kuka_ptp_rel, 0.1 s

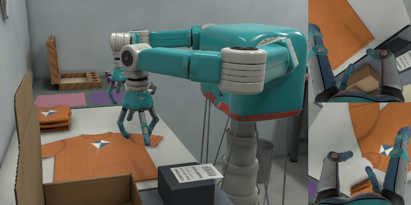R joints 86 29 -66 88 87 -95 67, 464 -46 134, -1 1 -100, 99 13 -1, 45, tips 0 -30 123, 95 0 110, 0 29 123, -95 0 110. L joints 75 68 -65 107 -88 90 -118, 456 291 135, 0 0 -100, -99 -13 0, 44, tips 0 29 123, 96 0 108, 0 -29 123, -93 0 112. Torso joints 384. Base. Camera 574 1162 484, -18 -94 -28, -98 18 0

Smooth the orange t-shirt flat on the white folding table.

R: PTP_REL {A1 0.26, A2 -1.26, A3 -0.22, A4 -1.98, A5 -0.22, A6 0.07, A7 0.75}
R: GRIP(45.0)
L: PTP_REL {A1 -0.42, A2 0.45, A3 -0.02, A4 -0.36, A5 -0.01, A6 -0.16, A7 -2.31}
L: GRIP(44.8)
